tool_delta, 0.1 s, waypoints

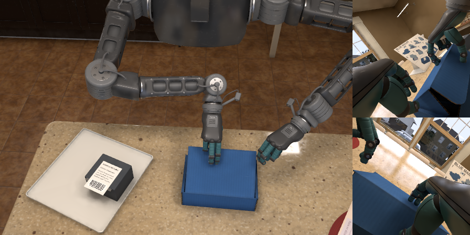R 105 1014 775, -1 98 -18, -10 -18 -98, 61, tips 15 10 125, 24 85 125, 6 86 125, -10 41 63. L 263 992 733, -36 90 -23, 71 43 56, 16, tips 15 -32 123, 23 -63 125, 6 -63 124, -10 -40 65. Base. Camera 1150, -1 74 68, 100 2 0

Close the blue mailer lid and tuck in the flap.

R500501506486500500481t501506500i499495500m500498500r500500500 L482502489493494505495t500498500i500500500m500500500 B500500500
